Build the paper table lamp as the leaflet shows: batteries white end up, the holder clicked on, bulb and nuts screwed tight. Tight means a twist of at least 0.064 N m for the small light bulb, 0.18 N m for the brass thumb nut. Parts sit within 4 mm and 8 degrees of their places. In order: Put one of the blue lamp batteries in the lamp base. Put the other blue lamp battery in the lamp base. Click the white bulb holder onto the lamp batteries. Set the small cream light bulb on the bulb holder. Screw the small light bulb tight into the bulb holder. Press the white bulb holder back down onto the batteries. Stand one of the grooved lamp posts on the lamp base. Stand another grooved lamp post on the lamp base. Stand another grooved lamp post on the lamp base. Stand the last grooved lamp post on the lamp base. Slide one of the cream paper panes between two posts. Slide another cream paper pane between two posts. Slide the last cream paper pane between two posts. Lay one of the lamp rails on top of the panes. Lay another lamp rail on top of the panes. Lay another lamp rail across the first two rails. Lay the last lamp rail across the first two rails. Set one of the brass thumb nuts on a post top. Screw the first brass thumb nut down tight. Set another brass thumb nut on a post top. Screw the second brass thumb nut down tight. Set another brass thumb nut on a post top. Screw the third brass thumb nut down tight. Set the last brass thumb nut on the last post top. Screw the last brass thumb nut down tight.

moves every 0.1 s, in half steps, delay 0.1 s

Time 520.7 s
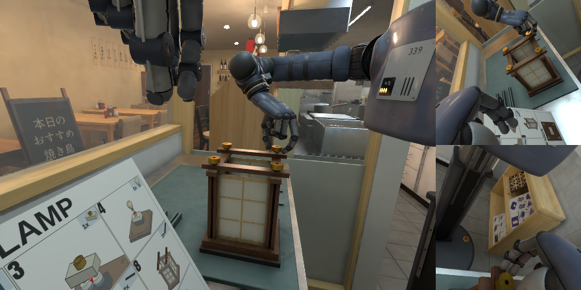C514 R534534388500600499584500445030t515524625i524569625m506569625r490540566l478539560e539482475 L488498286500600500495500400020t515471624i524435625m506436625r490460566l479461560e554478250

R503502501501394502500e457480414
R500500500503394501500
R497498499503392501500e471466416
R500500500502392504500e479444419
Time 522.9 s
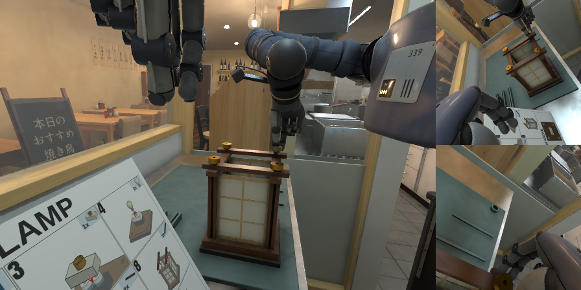C514 R534535388500600500539500592022t515525625i524561626m506562625r490540566l478539560e527466438 L488499286500600500495500400020t515471624i524435625m506436625r490460566l479461560e554479250

Rt501511498i499498499m500496499r500500498l501501498
R500500500500506500500t501511497m500496499r500500497
R500500500500520500500t501511497i499495498m500495498l501501497
R500500500500540500500t501511497i499494498m500494498r500500497e501502513
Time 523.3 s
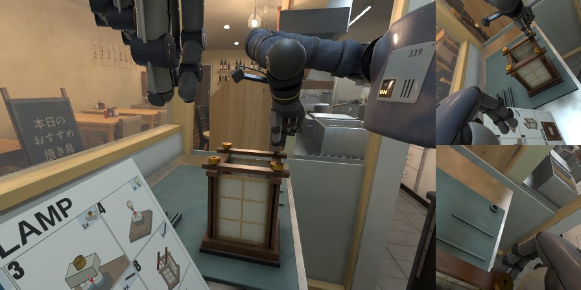C514 R534535388500600500540500592019t515528625i524561626m506562625r490541564l479539558e527466438 L488499286500600500495500400020t515471624i524435625m506436625r490460566l479461560e554479250

R502500499500558500500r500500497l501500498
R502500499500574500500l500500498e504506533
R500500500500588500500r500500497l500500498
R501500502500596500500t501512497l500500498e512508561
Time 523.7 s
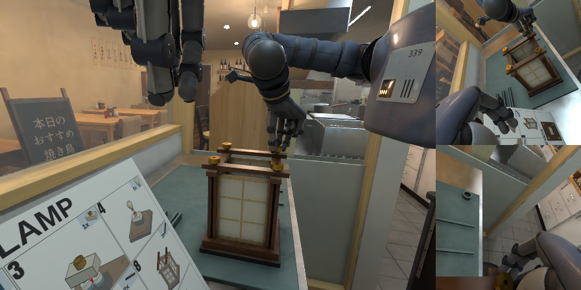C514 R534535388500600500574500567018t515528624i524561625m506562625r490540561l479540555e527467442 L488499286500600500495500400020t515471624i524435625m506436625r490460566l479461560e554479250

R501500502498600501500r500501497l500501498e518502569
R500500500498600501500t502513497i499494498m500493498l500501498
R500500500500600500500t503515496i499493498m500492497r500501498l500501498e530500581
R501500502500600500500r500501498e537494582
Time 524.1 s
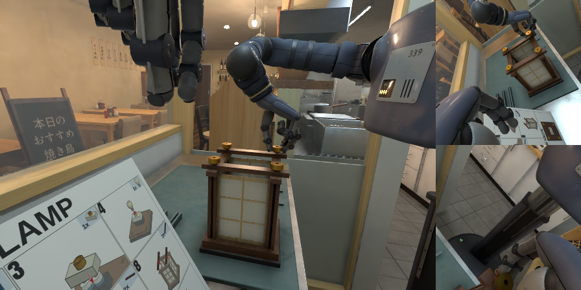C514 R534535388500600500600500498018t514528624i524561625m506562625r490541558l478541553e531468457 L488499286500600500495500400020t515471624i524435625m506436625r490460566l479461560e554479250

R500500500498600501500i498493498l500501499e544488583
R500500500498600501500m499492497r500501499
R501500502498600501500e552468567
R501500502498596501500
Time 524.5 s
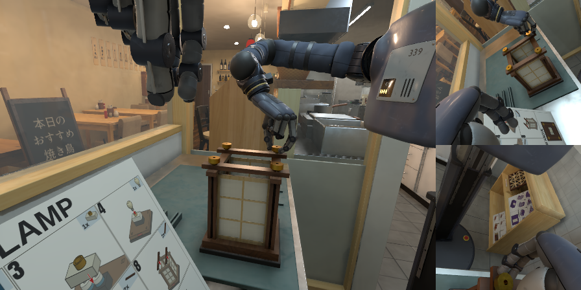C514 R534535388500600500570501429018t515528624i524560625m507561625r490542556l478542551e540466474 L488499286500600500495500400020t515471624i524435625m506436625r490460566l479461560e554479250

R500500500500588500500
R500500500500578500500e532428508
R500500500498554501500
R502500499500528500500
